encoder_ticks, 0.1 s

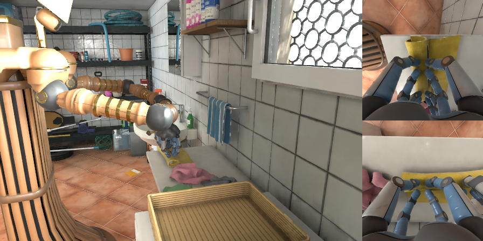R joints 33 80 -97 110 73 -85 36, 628 -47 57, 9 0 -100, 73 68 7, 25, tips 0 -22 179, 22 0 178, 0 22 179, -23 0 179. L joints 37 82 -99 111 74 -83 -62, 632 86 56, 9 0 -100, 74 67 7, 25, tips 0 23 179, 22 0 179, 0 -22 178, -22 0 179. Torso joints 279. Base. Camera 264 -1393 611, 29 92 -25, 95 -31 -1
2418,2959,940,3297,2874,1079,2459,25,0,-22,179,22,0,178,0,22,179,-23,0,179,2466,2981,920,3311,2888,1102,1345,25,0,23,179,22,0,179,0,-22,178,-22,0,179,279,0,0,2048

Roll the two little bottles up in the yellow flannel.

2420,2961,934,3308,2847,1083,2471,25,0,-22,178,22,1,179,0,23,179,-23,1,179,2471,2981,915,3323,2860,1112,1356,26,0,22,179,22,0,179,0,-22,179,-23,0,179,279,0,0,2048
